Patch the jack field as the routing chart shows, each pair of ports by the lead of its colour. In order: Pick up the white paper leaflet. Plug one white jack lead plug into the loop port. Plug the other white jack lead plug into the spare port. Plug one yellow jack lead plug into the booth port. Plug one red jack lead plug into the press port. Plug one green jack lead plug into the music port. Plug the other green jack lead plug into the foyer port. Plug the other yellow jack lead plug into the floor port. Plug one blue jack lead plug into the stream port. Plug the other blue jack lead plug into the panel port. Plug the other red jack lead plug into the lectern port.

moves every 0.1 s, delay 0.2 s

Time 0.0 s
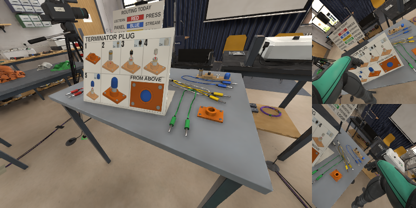C536 R556486300500600499523501597096t515488623i521606624m504606625r487607622l472604602e602490234 L457477315500600501477501403096t515512623i521394624m504394625r487393622l472396602e399495274 E514517

hold
R500497499 L500497499
R500491498e500497504 L499492497e500493498
R499484496501500500500e499491504 L499484496501500500500e499486497
R499478496e499484502 L499477496e499479496
R499475496e497480501 L500475497501500500500e501477497
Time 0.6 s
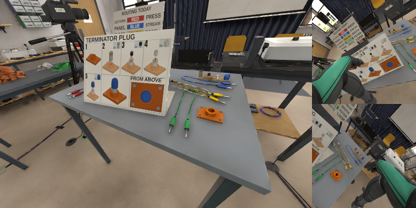C535 R556486301500600500523500597096t515488623i521606624m504606625r487607622l472604602e602492236 L457477316501600501477501403096t515512623i521394624m504394625r487393622l472396602e400495275 E514517

R500471498e494477501 L500471498e504475498
R500475500e496478499 L500476500e503478499
R500477501e497478498 L500477500e502478499
R500478501e498478497 L500478500e500478498
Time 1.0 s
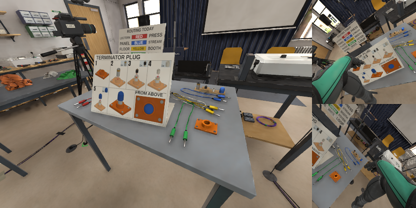C532 R557487306500600500523500597096t515488623i521606624m504606625r487607622l472604602e601495242 L459479321501600502476502403096t515512623i521394624m504394625r487393622l472396602e403498281 E514517

R500475500e497476496 L500475500e502476497
R500478500e498477495 L500478500e501479497
R500479500e498479496 L500479500e501480498
R500480501e498479497 L500480501e501480498
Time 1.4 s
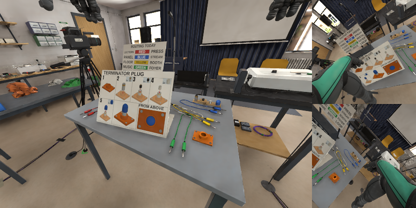C528 R559490312500600500524500597096t515488623i521606624m504606625r487607622l472604602e602498246 L460482328501600502476502403096t515512623i521394624m504394625r487393622l472396602e405501286 E514517

R500478501e497478496 L500478501e502479498
R500479501e497479497 L500479501e502479498
R501480500e498480497 L500480500e501480498
R500480501e498479497 L501480501e501479498
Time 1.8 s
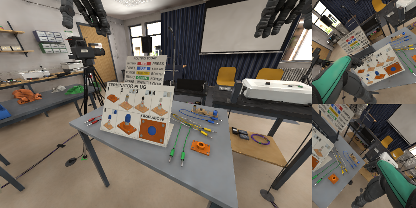C526 R561493317500600500524500597096t515488623i521606624m504606625r487607622l472604602e602501250 L462484333501600502476502403096t515512623i521394624m504394625r487393622l472396602e407504291 E514517

R500478501e497478497 L501478501e502478498
R500478501e496478498 L500478502e503478498
R501481501e497480498 L500481502499500500500e502480498
R501486502e499483498 L500486502e500483498
